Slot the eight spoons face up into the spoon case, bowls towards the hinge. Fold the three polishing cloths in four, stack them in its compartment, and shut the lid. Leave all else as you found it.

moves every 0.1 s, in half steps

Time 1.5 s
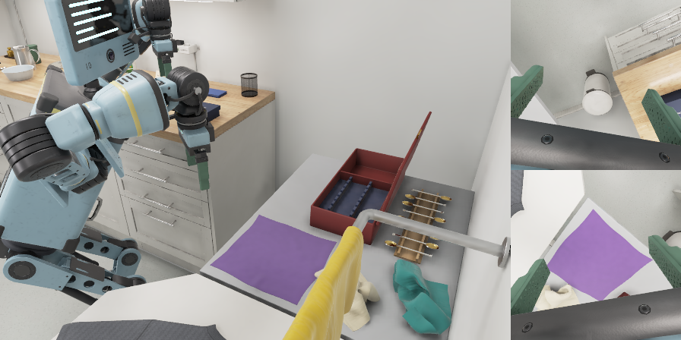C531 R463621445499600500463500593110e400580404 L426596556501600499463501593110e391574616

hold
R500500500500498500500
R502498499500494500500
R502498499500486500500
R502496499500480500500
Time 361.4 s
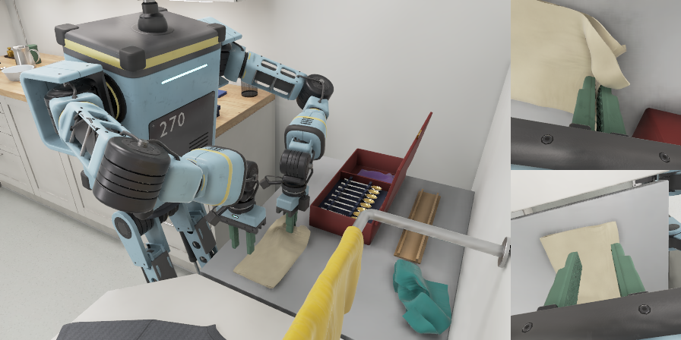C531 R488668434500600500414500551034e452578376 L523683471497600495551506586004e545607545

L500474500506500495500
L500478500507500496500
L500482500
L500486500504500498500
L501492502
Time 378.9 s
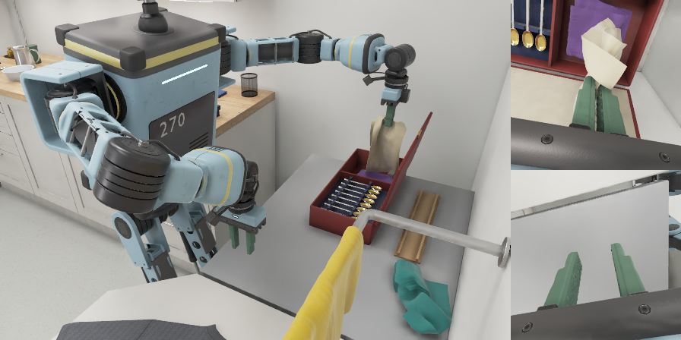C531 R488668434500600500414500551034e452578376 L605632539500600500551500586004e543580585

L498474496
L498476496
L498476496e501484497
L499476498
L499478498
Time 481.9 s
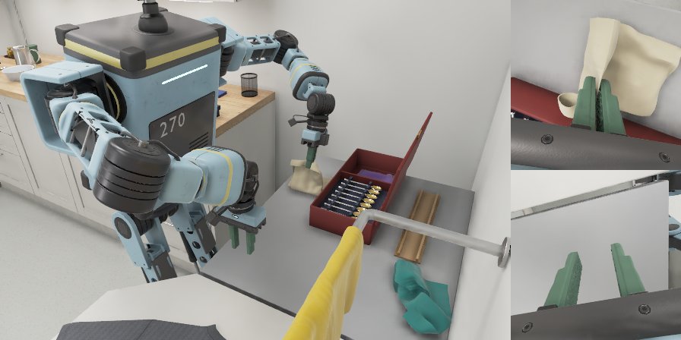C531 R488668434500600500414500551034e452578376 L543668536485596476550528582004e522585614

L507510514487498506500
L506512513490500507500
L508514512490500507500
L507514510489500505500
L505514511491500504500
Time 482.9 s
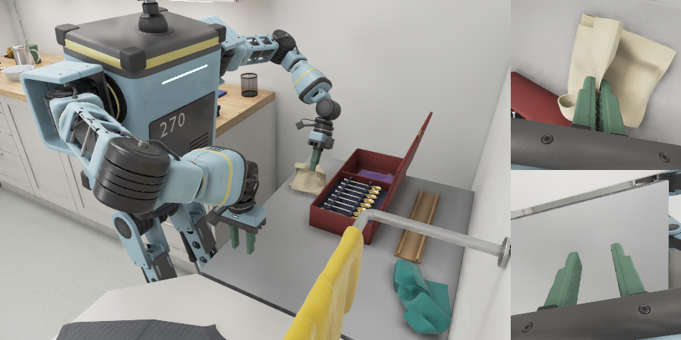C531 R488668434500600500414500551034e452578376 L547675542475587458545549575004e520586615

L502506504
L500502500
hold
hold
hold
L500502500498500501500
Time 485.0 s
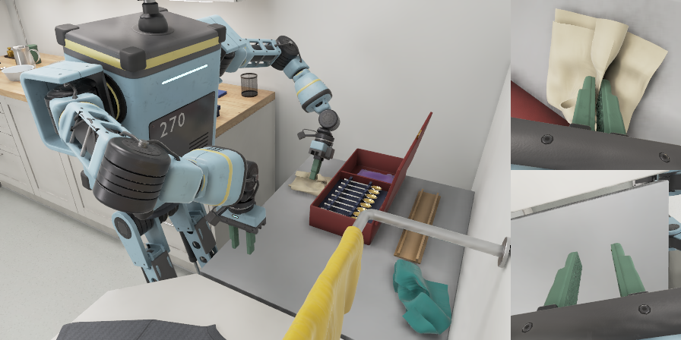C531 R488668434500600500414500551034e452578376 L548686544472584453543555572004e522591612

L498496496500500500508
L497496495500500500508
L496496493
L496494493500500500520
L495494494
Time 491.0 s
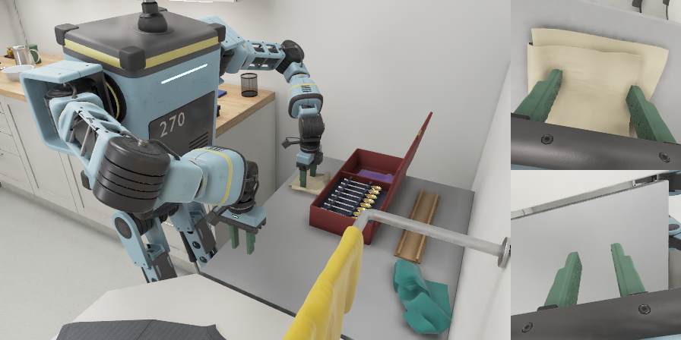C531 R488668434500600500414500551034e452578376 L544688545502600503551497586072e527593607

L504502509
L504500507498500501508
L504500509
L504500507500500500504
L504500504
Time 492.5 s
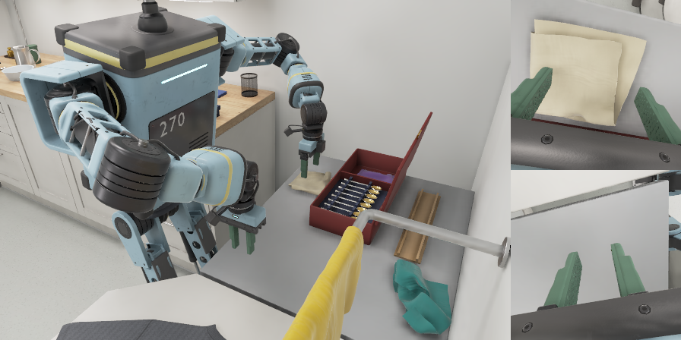C531 R488668434500600500414500551034e452578376 L546679548501600500551499586092e523588612

L500476500
L500482500499500503500
L500488500
L500494500500500500500
L500498500
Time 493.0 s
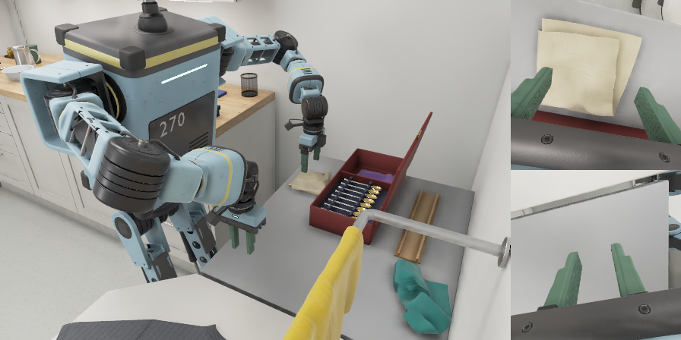C531 R488668434500600500414500551034e452578376 L545673548500600500551500586092e522586613

hold
hold
L504502496
L509504491500500500497
L514506484
L518508478
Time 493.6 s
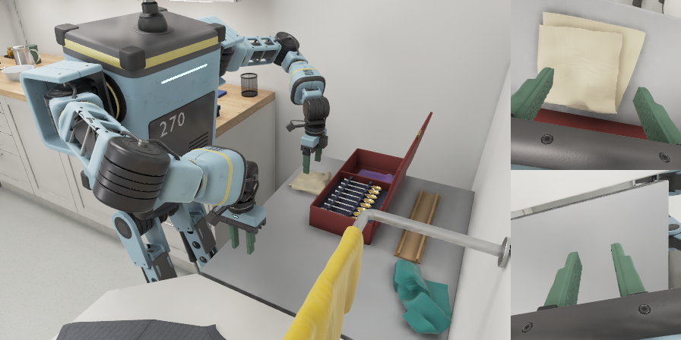C531 R488668434500600500414500551034e452578376 L547674546500600500551500586089e524587612

L520508472
L521508471e524508472
L524510472
L522512473500500500497
L516516479
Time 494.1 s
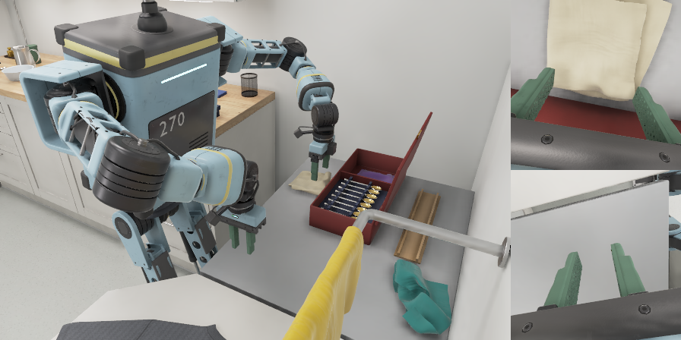C531 R488668434500600500414500551034e452578376 L553677538500600500551500586086e530591604

L513520485
L509524491
L506526495
L503524496
L503520496
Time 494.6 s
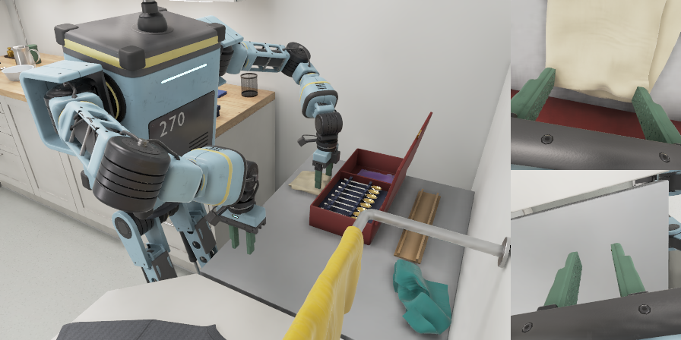C531 R488668434500600500414500551034e452578376 L556683536500600500551500586086e532594600

L502516499
L500514500
L500514500
L500512500
L500510500
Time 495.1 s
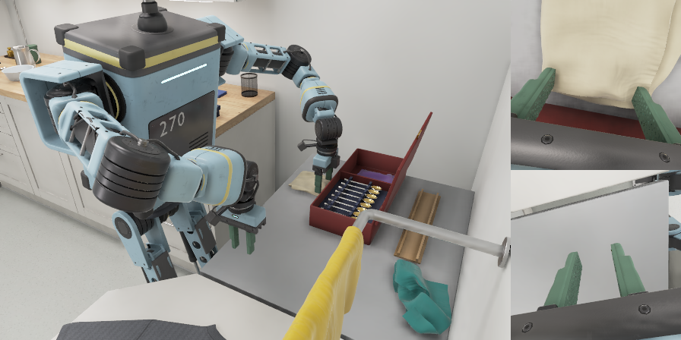C531 R488668434500600500414500551034e452578376 L556687536500600500551500586086e533596599

L500506500
hold
hold
L500496500
L498490501
L498480501
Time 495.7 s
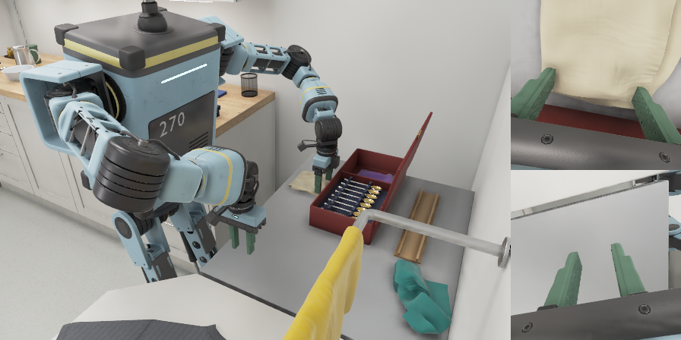C531 R488668434500600500414500551034e452578376 L556687536500600500551500586086e533596599

L497472499500500500496
L492470497
L485472496500500500487
L477478494
L470484490500500500487
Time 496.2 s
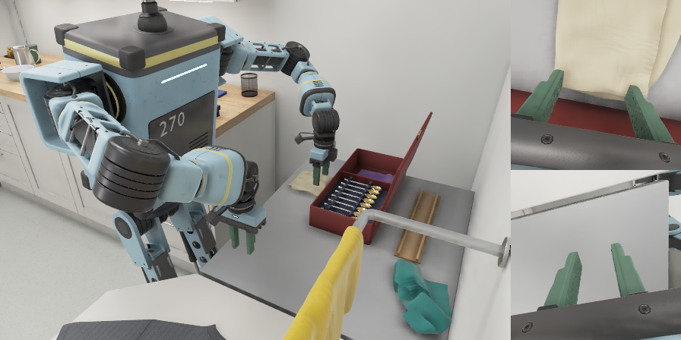C531 R488668434500600500414500551034e452578376 L553680535500600500551500586069e532593602

L466486490
L463488489500500500486
L465490488
L468490489500500500497
L476492492
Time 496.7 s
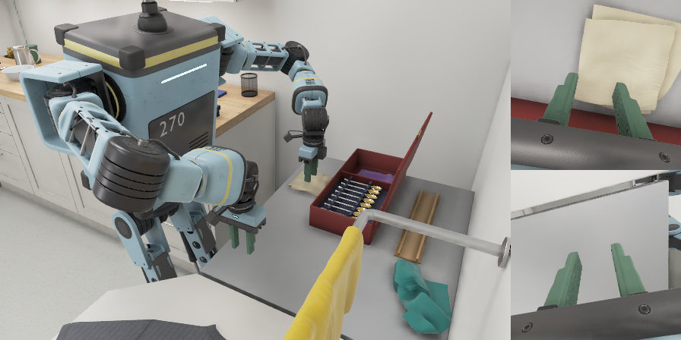C531 R488668434500600500414500551034e452578376 L543676532500600500551500586040e531593602

L485496496
hold
hold
L500500500
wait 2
L500506500
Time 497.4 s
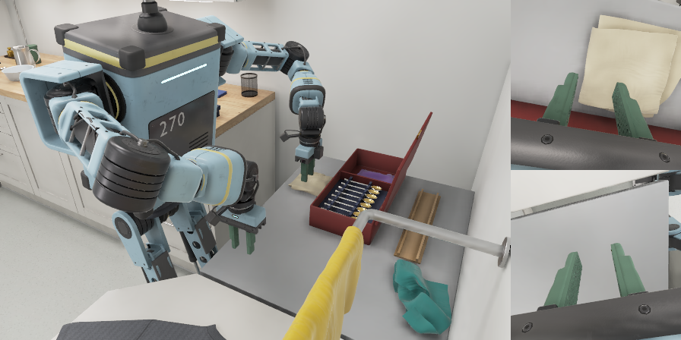C531 R488668434500600500414500551034e452578376 L541676531500600500551500586040e531593602

L499512498502500499503e509500491
L499522498505500497500
L498528496507500496500
L498530496507500496500
L497534499505500497500
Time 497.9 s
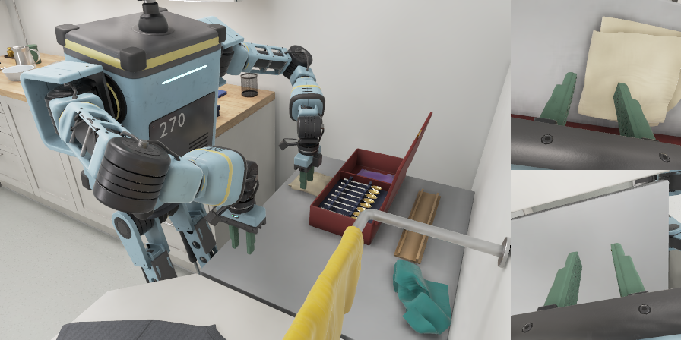C531 R488668434500600500414500551034e452578376 L541683530503600505551494586043e534596598

L499530498503500496500
L499524498503500496503
L499518498
L500512500
L500508500
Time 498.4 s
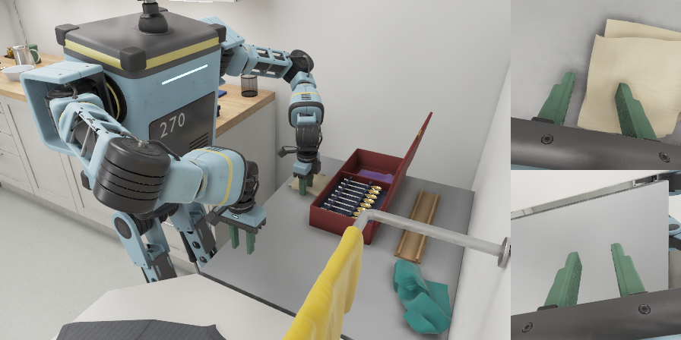C531 R488668434500600500414500551034e452578376 L541688530504600507551492586046e535599595

L500506500
L500504500
L500504500500500500497
L500502500
L501500502502500499493
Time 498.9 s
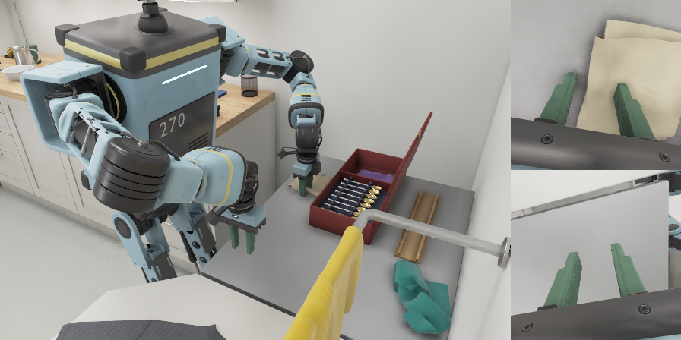C531 R488668434500600500414500551034e452578376 L541689530504600507551492586037e535600595

L502500504
L502500504502500499495
L503500505
L504500504502500499494
L505500506504500498500
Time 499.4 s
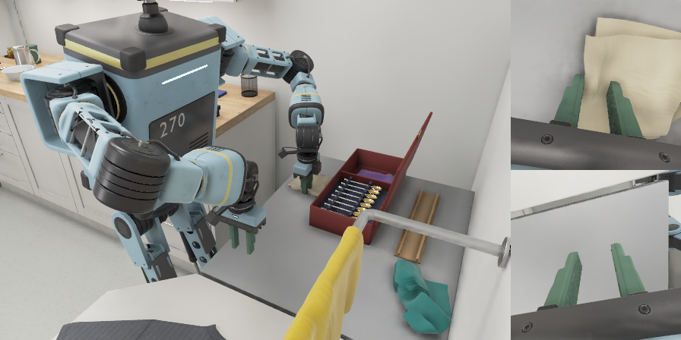C531 R488668434500600500414500551034e452578376 L541689531505600508551490585026e534600595

L503502505504500498495
L503502505
L503500505502500499495
L503500505
L503500505500500500494
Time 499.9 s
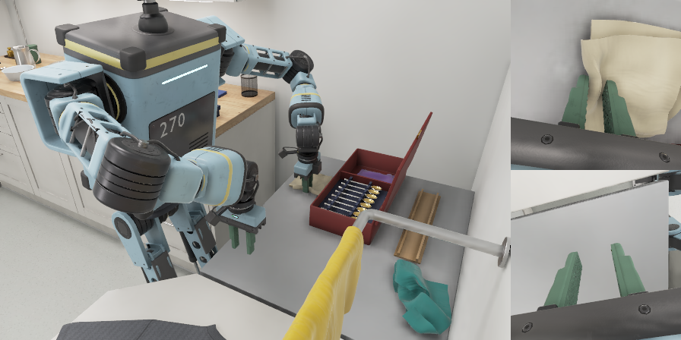C531 R488668434500600500414500551034e452578376 L542689533506599511551488585012e534600595

L503500505
L503500505500500500496
L503500505
L504502504500500500495
L504502503
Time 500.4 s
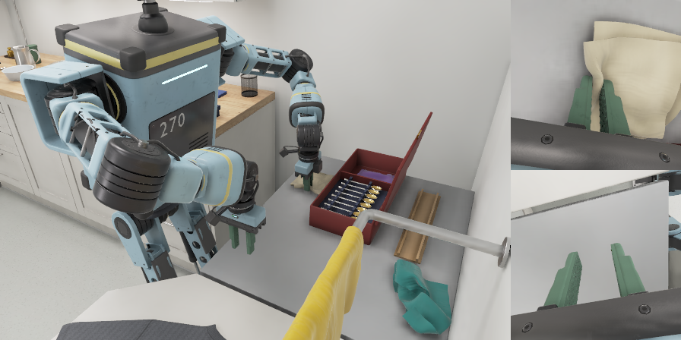C531 R488668434500600500414500551034e452578376 L543689534506599510551488585010e534599596

L502500504
hold
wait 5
L501500502
L501496502502500499500
L501492502504500498500
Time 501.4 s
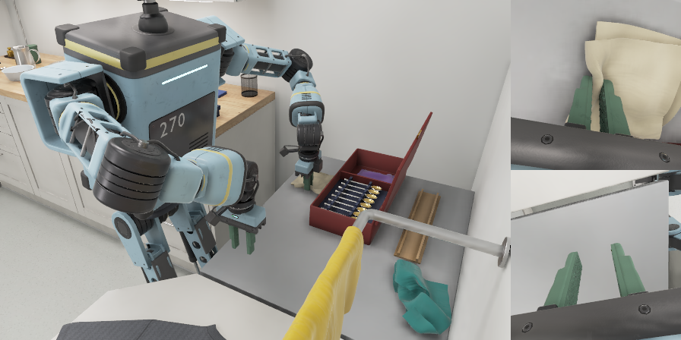C531 R488668434500600500414500551034e452578376 L543688535506599511551488585010e534599597

L503488501505500497500
L504482503507500496500
L502478504506500495500
L503476505506500495500
L505474506509500496500
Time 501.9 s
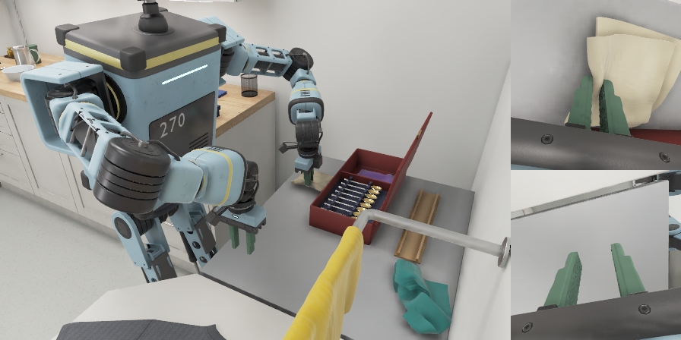C531 R488668434500600500414500551034e452578376 L544683536510598517550480584009e534598596

L505472506509500496500
L506472508507500496500
L508470512505500497500
L509468513505500497500
L510466515505500497500
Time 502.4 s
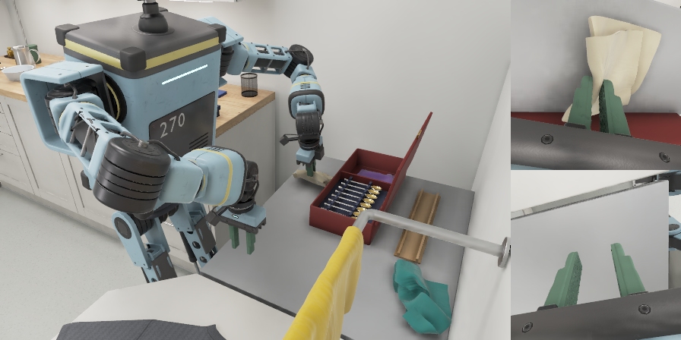C531 R488668434500600500414500551034e452578376 L546675538514596523549473583009e534595597

L511466517505500497500
L511466517505500497500
L511466517505500497500
L513466518505500497500e496478511
L516468519504500498500
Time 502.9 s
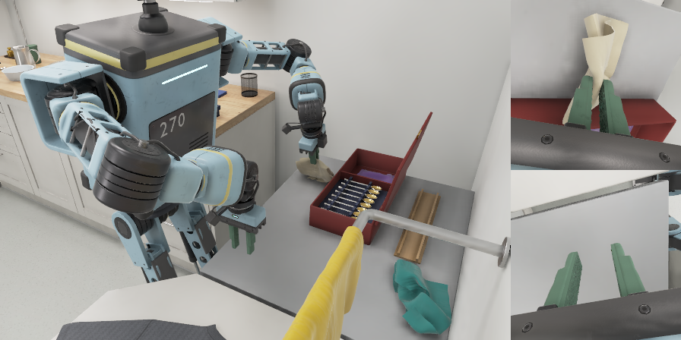C531 R488668434500600500414500551034e452578376 L549665543516595528548468581009e533590601

L518470522504500498500
L520472526
L523472529502500499500
L527474531
L528476533
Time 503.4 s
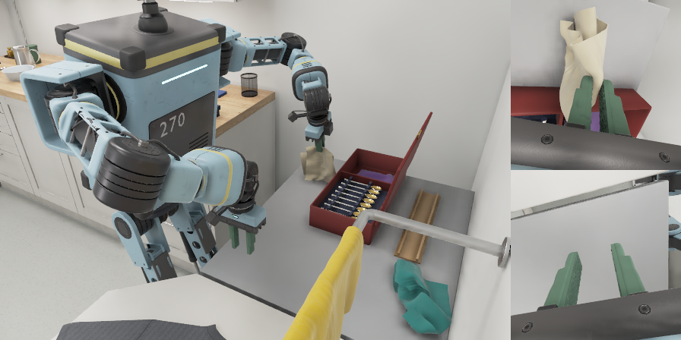C531 R488668434500600500414500551034e452578376 L555657551517594529548466581009e529586607

L529476535
L529476535
L531476536
L531476536
L529476535
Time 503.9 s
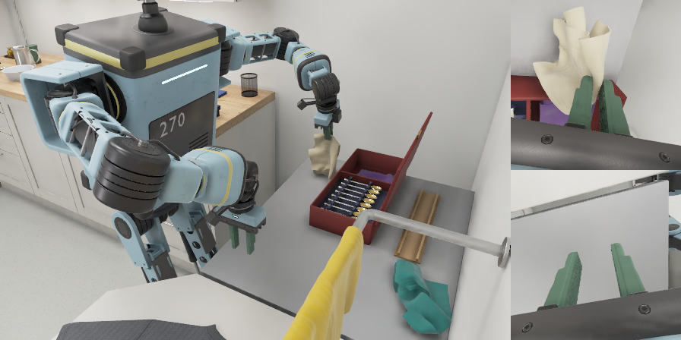C531 R488668434500600500414500551034e452578376 L563651560517594529548466581009e523582613

L529476535
L530478534
L532480529
L536482527
L538486523
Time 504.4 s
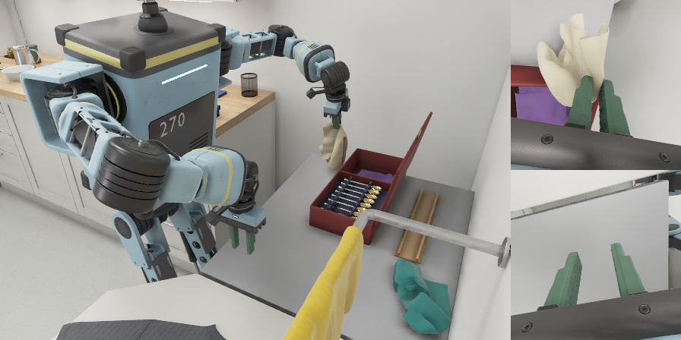C531 R488668434500600500414500551034e452578376 L571645569517594530548466581009e520580616

L541488520
L543492514
L544494512
L546494513
L546494513
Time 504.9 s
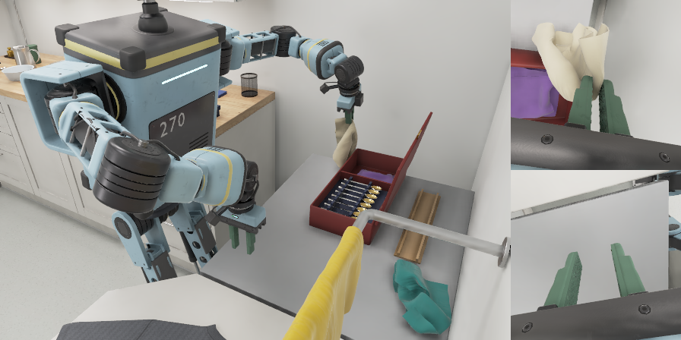C531 R488668434500600500414500551034e452578376 L583642574517594530548466581009e523580614

L546494511
L546494511
L544494512
L539496512
L534496510
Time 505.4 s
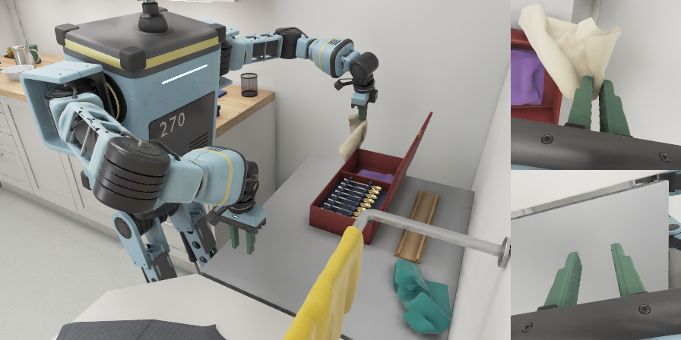C531 R488668434500600500414500551034e452578376 L595641577517594530548466581009e527581609

L528496506
L520496504e507494492
L513498504
hold
hold
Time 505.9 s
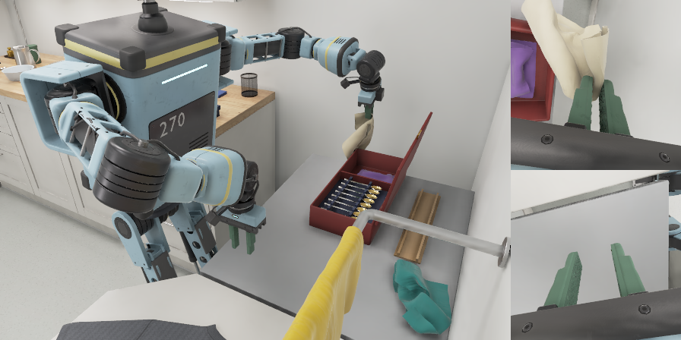C531 R488668434500600500414500551034e452578376 L600640579517594530548466581009e529581607

hold
hold
hold
hold
hold
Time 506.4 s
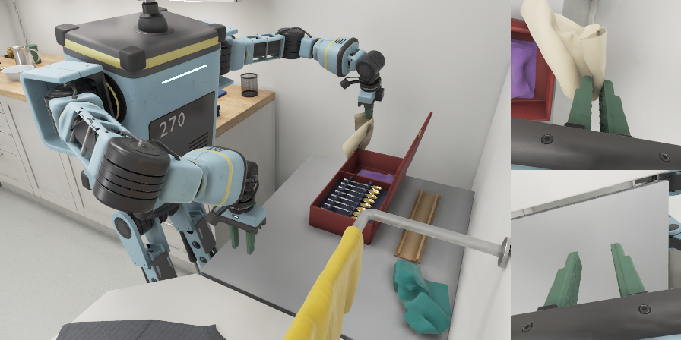C531 R488668434500600500414500551034e452578376 L600640579517594530548466581009e529581607

hold
hold
hold
hold
hold
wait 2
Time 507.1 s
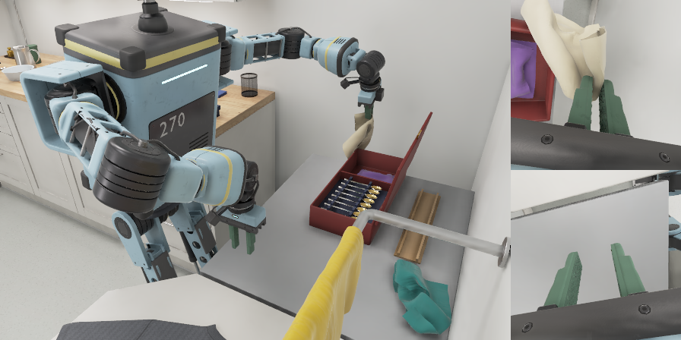C531 R488668434500600500414500551034e452578376 L600640579517594530548466581009e529581607

R498498496 L496498500
R496494493 L491494500498500501500
R495490489 L487490502496500502500
R493486486 L481490503496500502500
R491484482 L473486504495500503500
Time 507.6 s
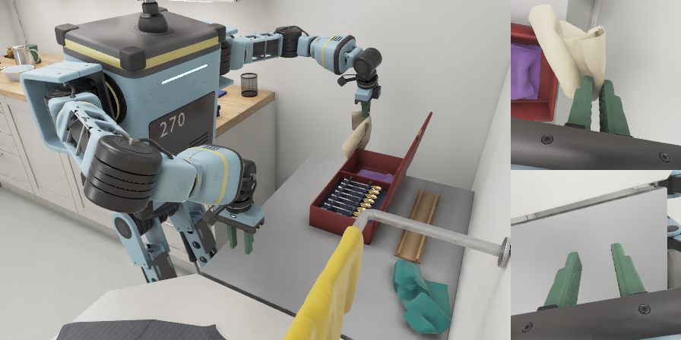C531 R487666432500600500414500551034e449576374 L597638579517595528548468581009e527580609

R489482479 L469482504493500504500
R488480475 L466480504494500505500
R488478475 L466482504494500505500
R488480477 L465482502493500504500
R490480476 L464482500493500504500
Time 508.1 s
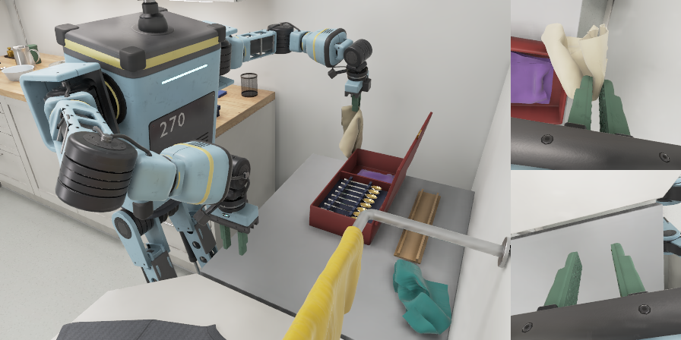C531 R483660424500600500414500551034e442572370 L587633580513597521550475583009e521578615

R488480477 L464482491494500505500
R488480477500500500503 L461486479494500505500
R489480474 L459490467494500505500
R488478475e470482490 L459492458494500505500
R488480477e471482492 L456496448493500504500
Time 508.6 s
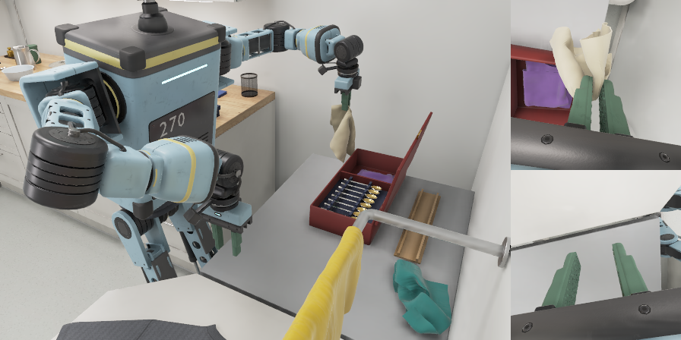C531 R480654418500600500414500551037e433568366 L576630571509598515550482585009e517577618

R488480477e471486492 L455498442495500503500
R489482479 L454498438496500504500
R491486482 L454498436494500505500
R494490487 L455496437493500504500
R496494493 L454498438493500504500
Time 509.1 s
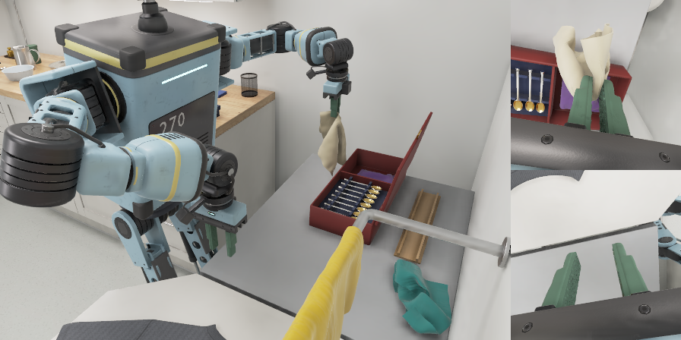C531 R478650413500600500414500551037e426566364 L563629554506599510551489585009e521578615

L454498438494500505500
L455498437496500504500
R500500500 L455498437495500503500
L454498438493500504500e525496474
L454498440494500505500
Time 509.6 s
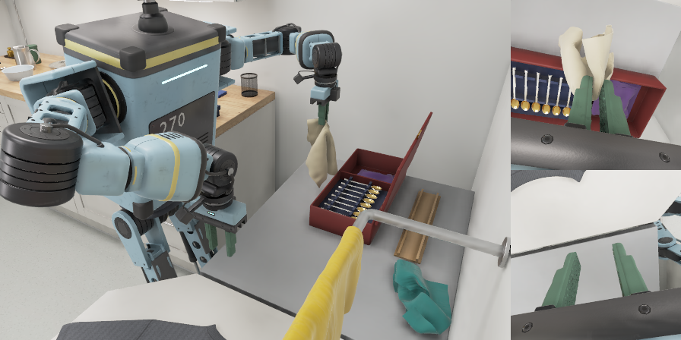C531 R478650413500600500414500551037e426566364 L552629538503600505551494586009e527578609

L454496438495500503500
L454498440495500503500
L457500441
L456500444497500504500
L456500444
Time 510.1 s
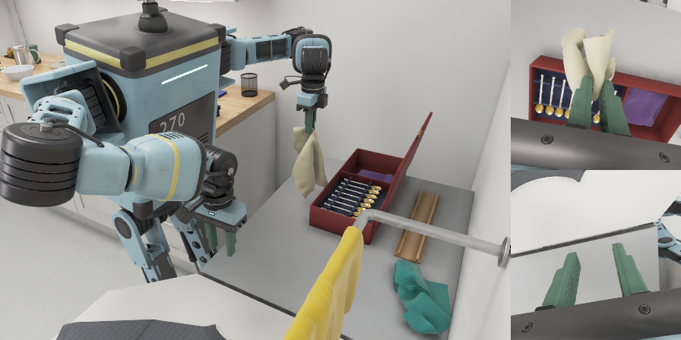C531 R478650413500600500414500551037e426566364 L538628520500600501551499586009e536579598

L457500445498500501500
L458502447e530498447
L459502449
L459502449
L457502450
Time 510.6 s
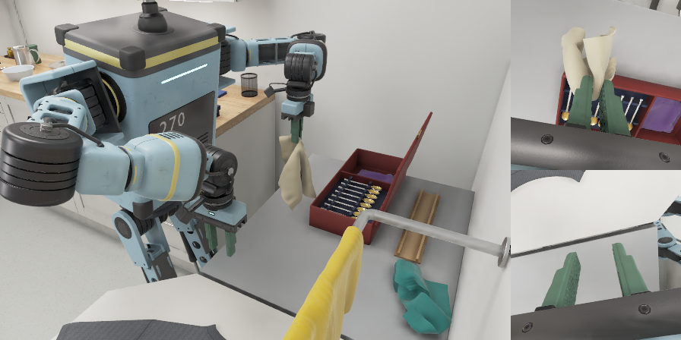C531 R478650413500600500414500551037e426566364 L528629507500600500551500586009e545580581

L456502448
L458502447
L458502447
L459500449
L459502449e509496424
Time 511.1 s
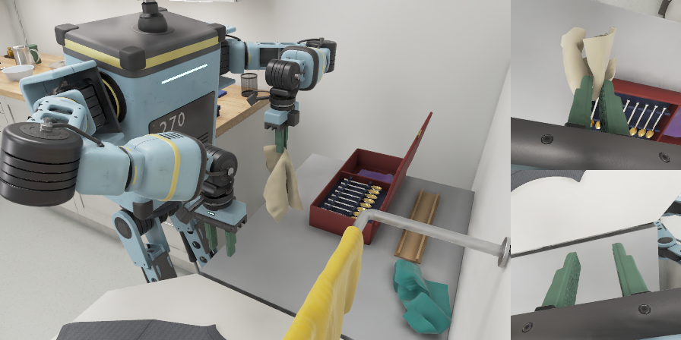C531 R478650413500600500414500551037e426566364 L515629491500600500551500586009e550581561

L459502449e505494424
L459502449
L459500449
L460502451
L476502470
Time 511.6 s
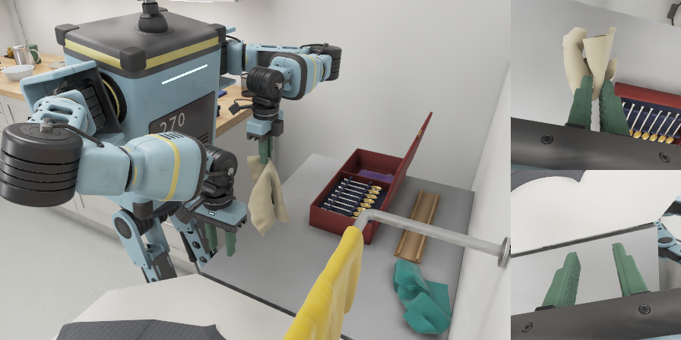C531 R478650413500600500414500551037e426566364 L504630477500600500551500586009e550581540

L493500490
hold
hold
hold
L483502479
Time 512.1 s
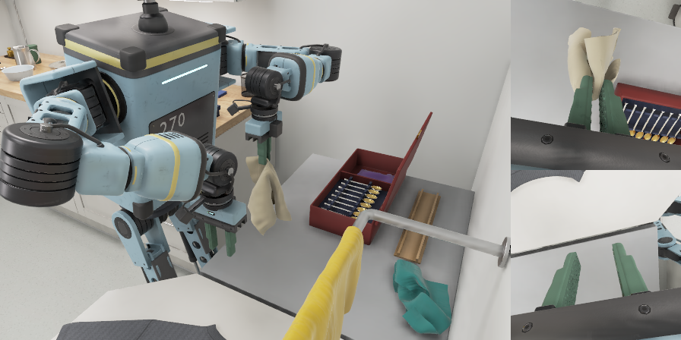C531 R478650413500600500414500551037e426566364 L503630476499600500551500586009e549581539

L469506460
L470510457501500497500
L476512465
L487516473
L494522479
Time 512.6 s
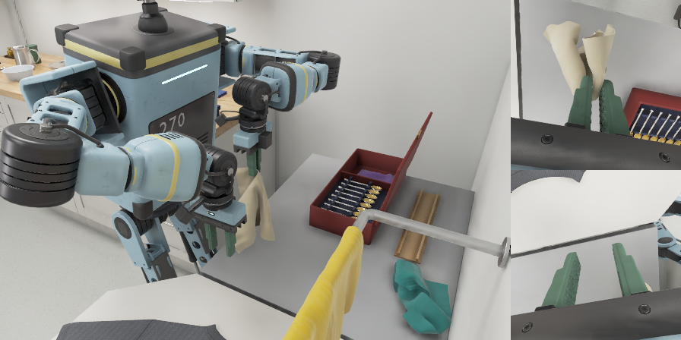C531 R478650413500600500414500551037e426566364 L497633467500600501551499586009e546583525

L502524481
L512526483
L516526483
L521524483
L526522480
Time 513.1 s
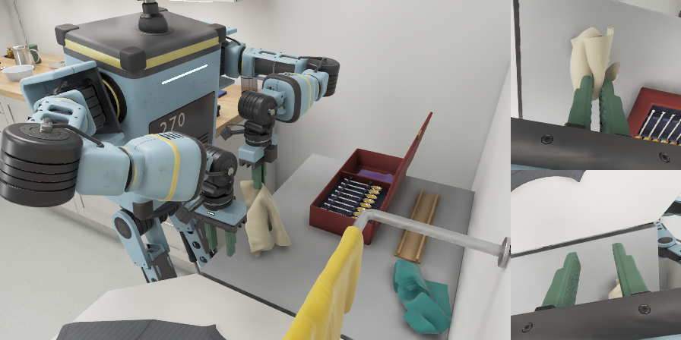C531 R478650413500600500414500551037e426566364 L500640462500600501551499586009e545586524

L530522479
L532522479
L532522479
L534522479
L531522478
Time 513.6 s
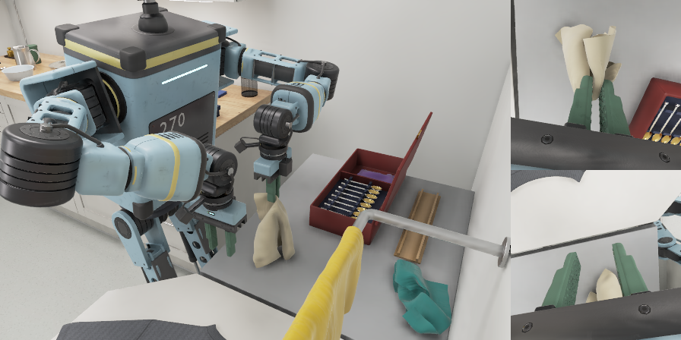C531 R478650413500600500414500551037e426566364 L510646456500600501551499586009e545589524

L531522478
L530524480e498504496
L531526482e496504497
L530526480e496508496
L530526480
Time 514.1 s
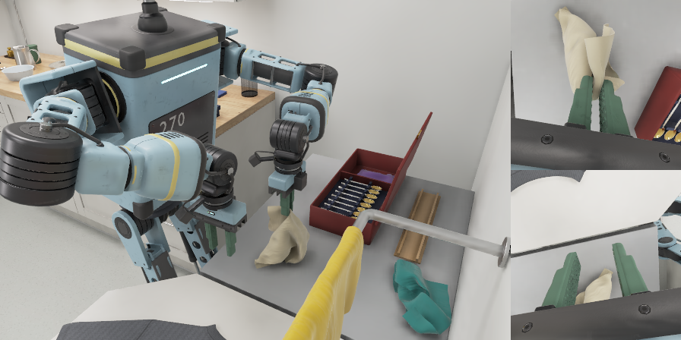C531 R478650413500600500414500551037e426566364 L518652451500600501551499586009e544591522

L530528480
L529526481
L529526481
L529526481498500501500
L529528481
